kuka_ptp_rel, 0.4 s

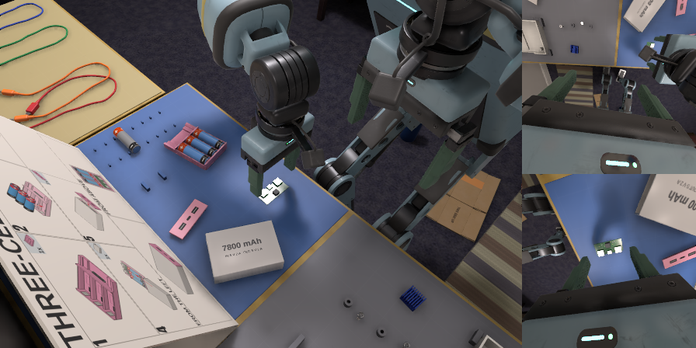R joints 132 11 -102 98 -82 78 -14, 460 13 46, 0 0 -100, 99 17 1, 72. L joints 149 41 -87 116 117 -100 77, 410 162 241, 0 0 -100, 0 -100 0, 110. Torso joints 332. Camera 731 326 595, -37 -48 -80, -82 57 4

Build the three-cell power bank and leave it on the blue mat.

R: PTP_REL {A1 -2.03, A2 -0.10, A3 -1.35, A4 -0.17, A5 -1.98, A6 -1.51, A7 -0.15}
R: GRIP(64.2)
